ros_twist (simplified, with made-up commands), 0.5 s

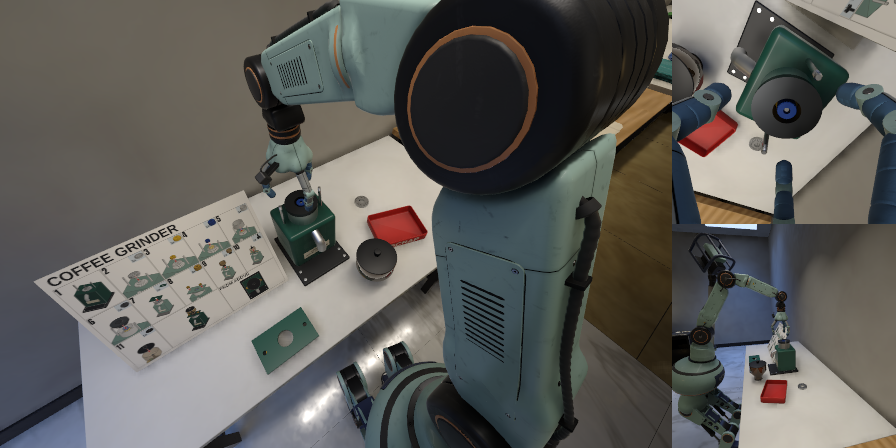R 466 116 1027, 0 0 -100, 97 23 0, 98, tips 0 -57 147, 49 28 147, -50 29 147. Base. Head -22 53. Camera 44 182 1453, 55 -22 -80, -37 -93 0

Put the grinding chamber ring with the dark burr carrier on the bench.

twist: {linear: {x: 0.022, y: -0.015, z: -0.140}, angular: {x: 0.00, y: 0.00, z: 0.00}}
gripper: {position: 0.099}
thumb: {thumb_x: 0.000, thumb_y: 0.000, thumb_z: 0.000}
index: {index_x: 0.000, index_y: 0.000, index_z: 0.000}
middle: {middle_x: 0.000, middle_y: 0.000, middle_z: 0.000}
cmd_vel: {linear: {x: 0.000, y: 0.000}, angular: {z: 0.000}}
head: {pan: 0.00, tilt: 0.00}
